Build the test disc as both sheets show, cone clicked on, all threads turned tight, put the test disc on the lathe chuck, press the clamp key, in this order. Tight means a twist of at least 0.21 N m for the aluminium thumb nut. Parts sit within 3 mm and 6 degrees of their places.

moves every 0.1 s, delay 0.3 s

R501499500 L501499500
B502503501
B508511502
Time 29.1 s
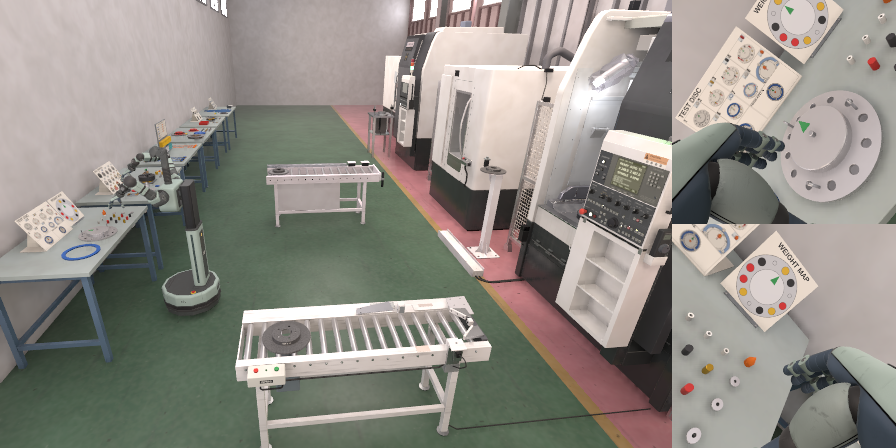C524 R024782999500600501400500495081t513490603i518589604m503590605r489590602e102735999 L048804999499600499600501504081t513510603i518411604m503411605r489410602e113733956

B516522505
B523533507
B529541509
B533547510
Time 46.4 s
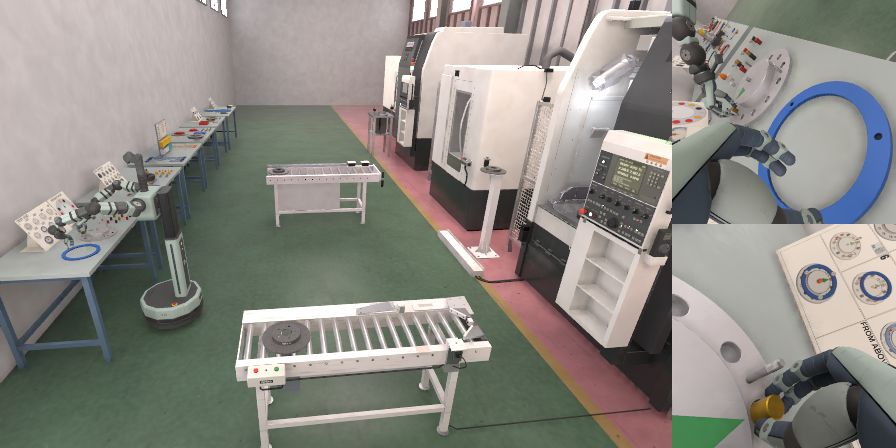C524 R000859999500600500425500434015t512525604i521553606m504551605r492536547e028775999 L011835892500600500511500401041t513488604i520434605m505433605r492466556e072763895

R501487501t500493500i500506499m500508500r500499504
R502477502r500498505
R503468504500499500500t500498500i500502499m501503500r500498506e504484507
R507463515500498500500m501501500r500499505e507479518
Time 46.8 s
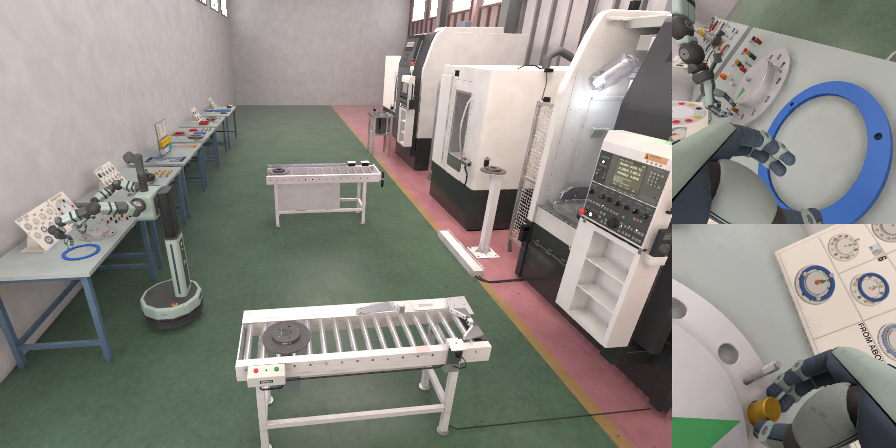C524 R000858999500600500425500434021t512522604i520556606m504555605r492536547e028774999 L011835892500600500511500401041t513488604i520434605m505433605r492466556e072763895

R514463528500497499500e511476530
R520476544500495500500r500500502
R525491554500494500500
R527499559500493499500
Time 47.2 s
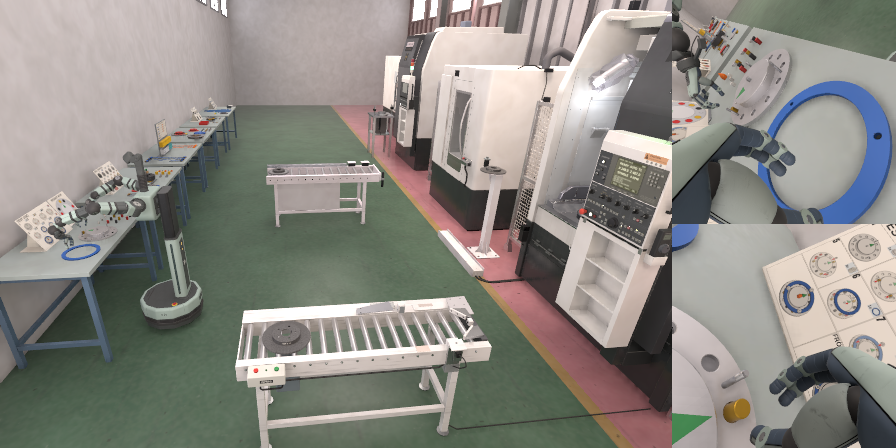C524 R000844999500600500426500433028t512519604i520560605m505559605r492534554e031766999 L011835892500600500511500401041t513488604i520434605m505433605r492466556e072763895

R527500559500493499500
R526500558500494500500
R527499557500494500500e532507547
R527499558500493500500
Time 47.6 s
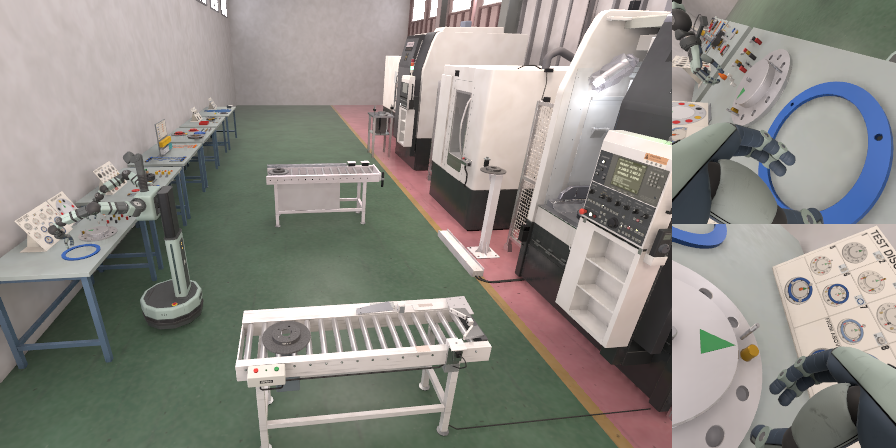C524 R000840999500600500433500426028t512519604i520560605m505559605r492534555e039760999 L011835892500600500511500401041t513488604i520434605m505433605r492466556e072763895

R527500559500493499500
R527500558500494499500
R526501556500494500500
R522504549500494500500
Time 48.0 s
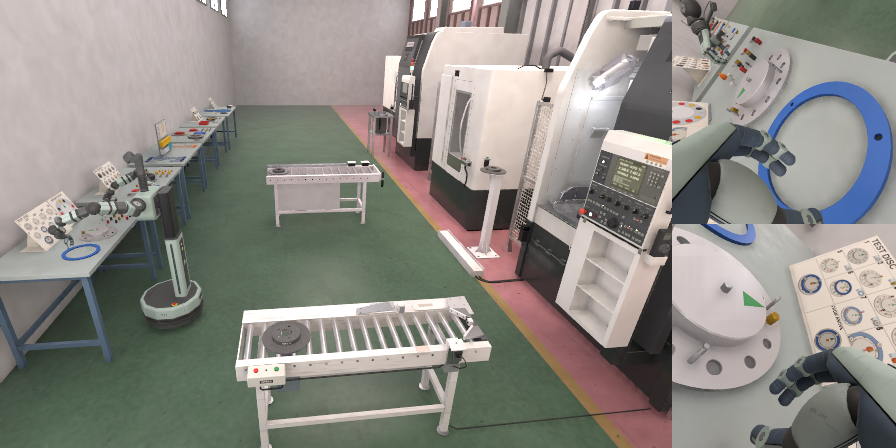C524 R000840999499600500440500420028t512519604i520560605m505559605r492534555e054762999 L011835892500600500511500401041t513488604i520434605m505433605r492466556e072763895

R518508539501494499500
R511512524501495499500
R505514511501496500500
R502509503
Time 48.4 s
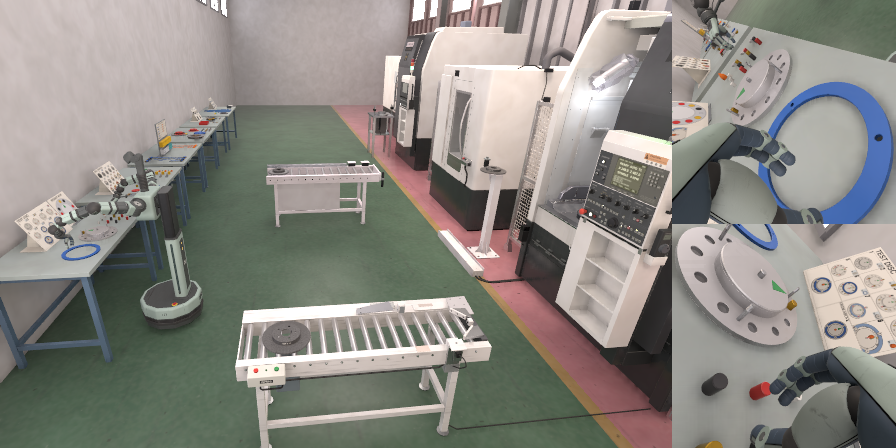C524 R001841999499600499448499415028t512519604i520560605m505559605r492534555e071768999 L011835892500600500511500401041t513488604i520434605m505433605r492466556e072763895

hold
R501499500500500500500
hold
R501501500t500498500i500502500m500502500
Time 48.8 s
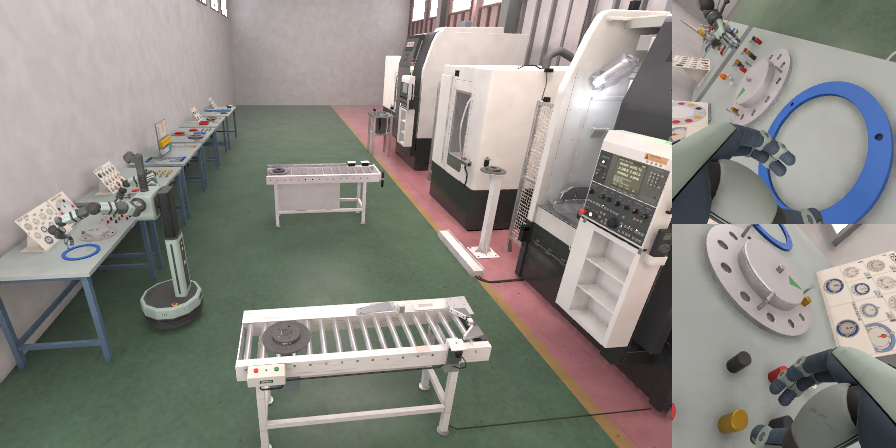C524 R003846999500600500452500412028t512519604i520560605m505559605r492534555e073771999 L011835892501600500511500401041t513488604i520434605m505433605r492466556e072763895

R500507500
R500514500
R501519501
R501521501
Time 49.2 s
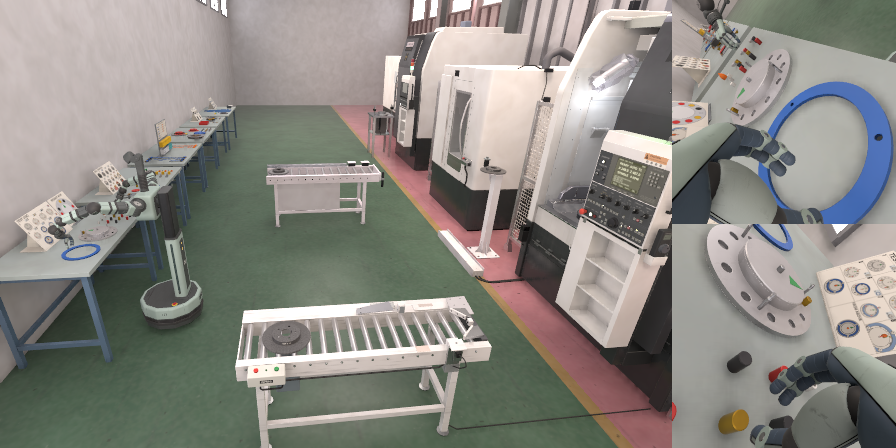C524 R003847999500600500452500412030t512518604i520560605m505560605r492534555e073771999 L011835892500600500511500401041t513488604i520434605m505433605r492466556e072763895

R501519500
R501515500
R501511500
R501507500
